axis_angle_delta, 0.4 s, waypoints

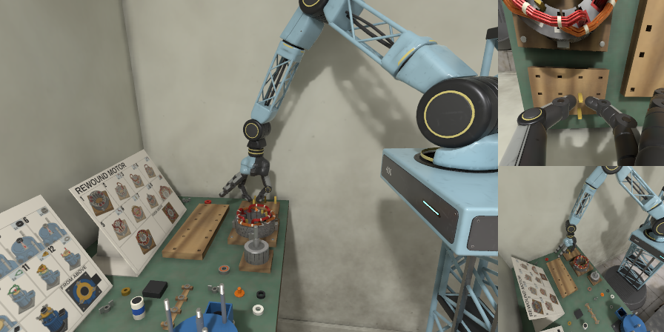R 541 -437 822, 8 -1 -100, 99 -8 8, 14, tips 0 -20 176, 30 124 158, 0 17 178, -30 124 157. Base. Camera 438 640 1292, 10 -95 -30, -99 -10 -4

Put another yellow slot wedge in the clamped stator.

position: 0.0 0.0 -0.5; rotation: 0.02 -0.86 0.51 0.9; gripper: 0.4; thumb: 0.0 0.5 0.0; index: 0.0 0.2 -0.2; middle: 0.0 -0.5 0.0; ring: 0.0 0.0 0.0
base: 0.0 0.0 0.0
